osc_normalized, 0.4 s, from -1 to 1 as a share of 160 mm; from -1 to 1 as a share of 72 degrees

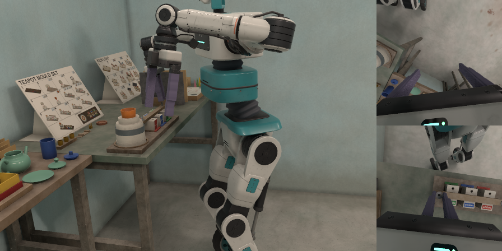R 282 -253 110, -15 9 -98, 50 86 0, 22. L 405 421 233, 20 6 -98, -26 97 0, 128. Base. Camera 571 1492 496, -22 -93 -29, -97 24 -6

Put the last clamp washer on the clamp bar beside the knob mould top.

[0.001, -0.002, -0.014, -0.001, 0.001, 0.002, 0.99, 0.000, 0.000, 0.000, 0.000, 0.000, 0.000, -1.00, 0.000, 0.000, 0.000]
